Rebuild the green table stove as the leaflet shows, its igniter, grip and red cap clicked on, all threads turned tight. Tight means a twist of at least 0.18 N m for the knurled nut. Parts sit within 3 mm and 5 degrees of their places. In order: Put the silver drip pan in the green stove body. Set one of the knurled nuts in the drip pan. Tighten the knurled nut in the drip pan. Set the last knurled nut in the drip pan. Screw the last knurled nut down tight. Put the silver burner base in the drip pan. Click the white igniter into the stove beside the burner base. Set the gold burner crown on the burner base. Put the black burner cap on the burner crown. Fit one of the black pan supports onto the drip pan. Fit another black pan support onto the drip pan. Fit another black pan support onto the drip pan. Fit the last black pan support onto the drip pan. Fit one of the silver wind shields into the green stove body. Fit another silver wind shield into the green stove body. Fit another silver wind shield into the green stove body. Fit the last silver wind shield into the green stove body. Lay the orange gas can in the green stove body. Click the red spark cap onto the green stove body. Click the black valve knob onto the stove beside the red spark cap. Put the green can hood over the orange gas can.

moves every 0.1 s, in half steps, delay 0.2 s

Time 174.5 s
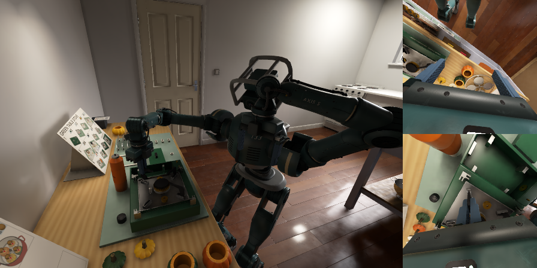C525 R443623407501600500541499591005e451584480 L548578374500600500569499427110e618542355

R500500500
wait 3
R500502500
R500504500
R500506500501500502500
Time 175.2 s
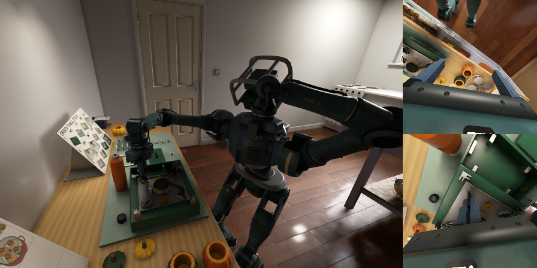C525 R443624406501600500541499591005e451585480 L548578374500600500569499427110e618542355

R500506500
R502506499
R500504500
R500506500
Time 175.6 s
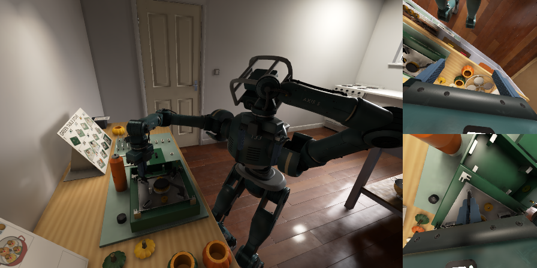C525 R443625406500600501541499591005e450585480 L548578374500600500569499427110e618542355

R500506500
hold
hold
hold
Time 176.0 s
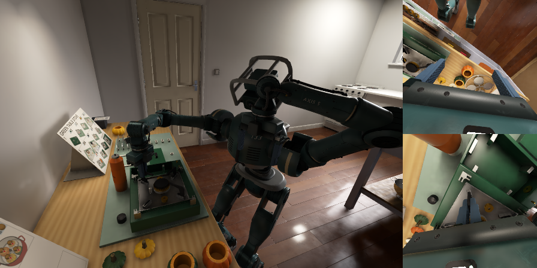C525 R443627406500600501541499591005e450586480 L548578374500600500569499427110e618542355

R500506500
R500512500
R500514500
R500510500
hold
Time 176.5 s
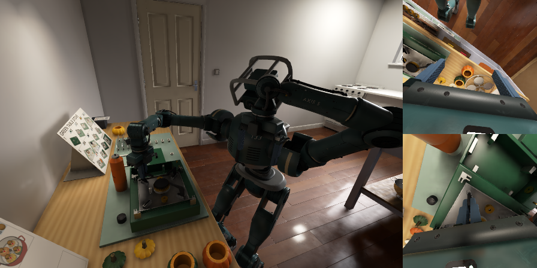C525 R443628406500600501541499591005e450587480 L548578374500600500569499427110e618542355

R500502500
hold
hold
R500502500500500500510
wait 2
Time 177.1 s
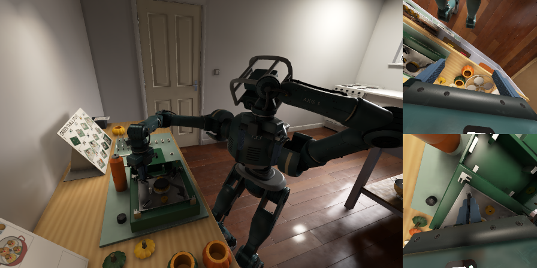C525 R443629406500600500541500591005e450587480 L548578374500600500569499427110e618542355

hold
hold
hold
R500486500
